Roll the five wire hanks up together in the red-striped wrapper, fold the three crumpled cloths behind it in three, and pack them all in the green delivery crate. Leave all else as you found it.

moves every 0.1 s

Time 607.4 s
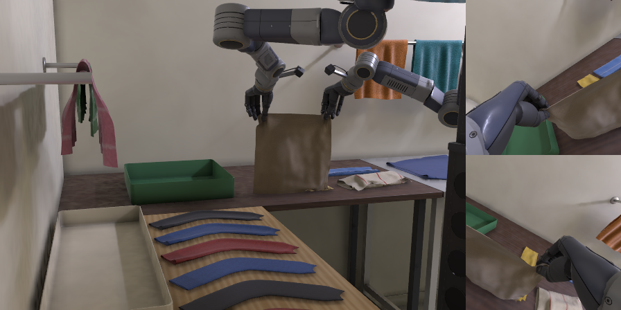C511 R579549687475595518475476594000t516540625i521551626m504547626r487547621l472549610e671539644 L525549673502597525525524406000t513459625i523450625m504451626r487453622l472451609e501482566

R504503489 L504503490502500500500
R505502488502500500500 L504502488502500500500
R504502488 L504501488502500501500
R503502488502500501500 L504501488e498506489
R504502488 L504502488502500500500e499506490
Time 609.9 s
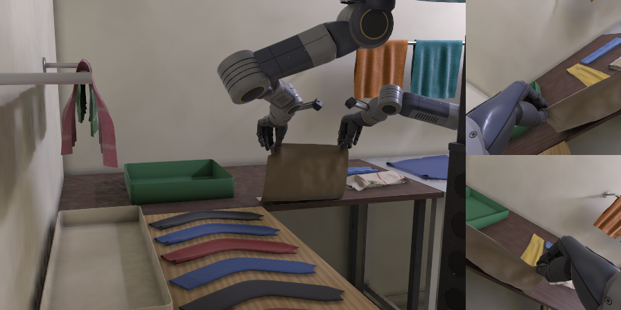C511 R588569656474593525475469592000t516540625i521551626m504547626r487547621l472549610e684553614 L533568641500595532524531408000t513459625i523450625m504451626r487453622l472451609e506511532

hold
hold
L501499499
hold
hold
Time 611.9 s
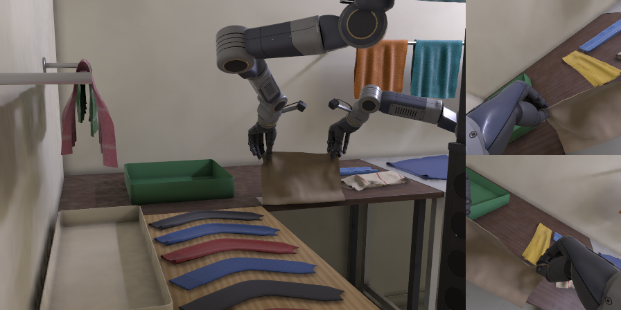C511 R583579672479598504474491596000t516540625i521552626m504548626r487547621l472549610e676549627 L528578661506599511526509404000t513459625i523450625m504451626r487453622l472451609e502496566

R498507512497500499500 L498508511496500499500
R498506512497500499500 L497506511497500499500
R498506511497500499500 L498505511497500499500
R498505511497500500500 L498505511497500500500
R498504511497500500500 L498504511497500500500
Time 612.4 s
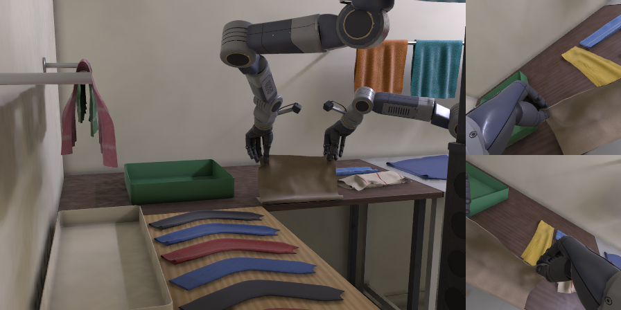C511 R581583679481598497474498597000t516540625i521552626m504548626r487547621l472549610e674547632 L526582669508600504526502403000t513459625i523450625m504451626r487453622l472451609e505492577

R498505511498500499500 L498505510497500499500e508493520
R498506509499500499500 L499506509e507497515
R499507507 L499507506e506503511
R500507505 L500508504
R500508504 L500508504
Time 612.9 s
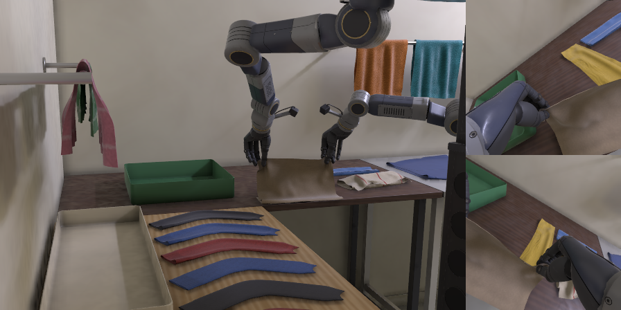C511 R580586683482598495474500597000t516540625i521552626m504548626r487547621l472549610e672545635 L525586673509600502526500403000t513459625i523450625m504451626r487453622l472451609e508492583

R500508504 L500508504
R499508505 L499508505
R499508507 L499508507501500501500
R499507509501500501500 L499507508
R498506510502500501500 L499506509501500501500
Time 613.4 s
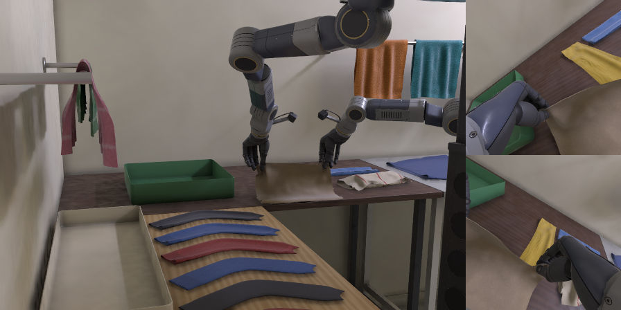C511 R579591687481598496474499597000t516540625i521552626m504548626r487547621l472549610e671544636 L524590677508600503526501403000t513459625i523450625m504451626r487453622l472451609e511495587

R498507510 L498507509502500500500
R498507510502500501500 L498507510502500500500
R498506509 L498506509502500501500
R499503505 L500503505
hold
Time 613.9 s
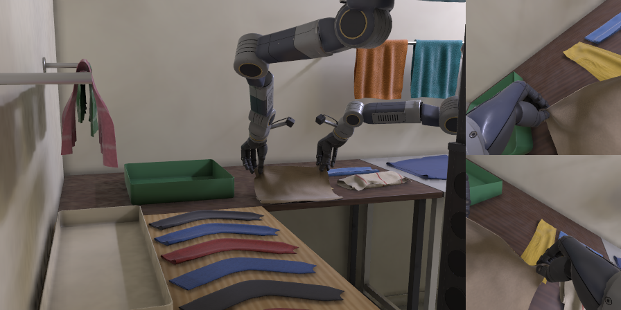C511 R578595692480598498474497597000t516540625i521552626m504548626r487547621l472549610e669543637 L522594682507600506525504403000t513459625i523450625m504451626r487453622l472451609e514499590

L501499499
R501499499
hold
hold
hold
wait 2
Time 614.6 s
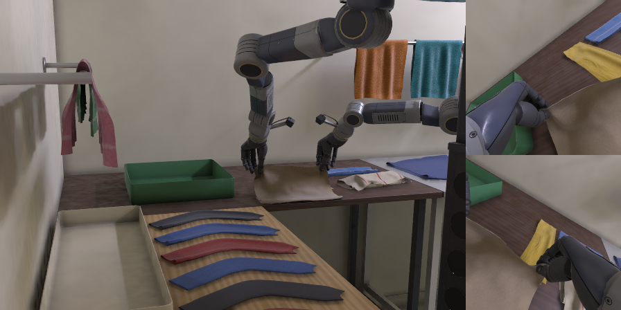C511 R578595692480598498474497597000t516540625i521552626m504548626r487547621l472549610e669543637 L522594682507600506525504403000t513459625i523450625m504451626r487453622l472451609e514499590

R502503497503500500500 L501502497503500501500
R502506494506500501500 L502506495505500501500
R503505490507500502500 L504506490506500501500
R504501487506500502500 L504501487507500501500e493523475
R504500485506500502500 L505499486507500502500
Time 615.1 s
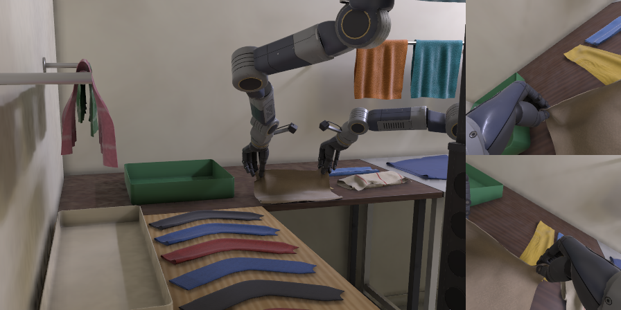C511 R579596689478597507474488596000t516540625i521552626m504548626r487547621l472549610e671547631 L523596679506599514525512404000t513459625i523450625m504451626r487453622l472451609e512508582

R504500485506500502500e507508486 L505498486506500502500
R505501486506500501500 L504499486506500502500
R505501487506500501500 L503500487506500502500
R504502486507501502500 L504502487507500502500
R504503486508501502500 L504503486508500502500
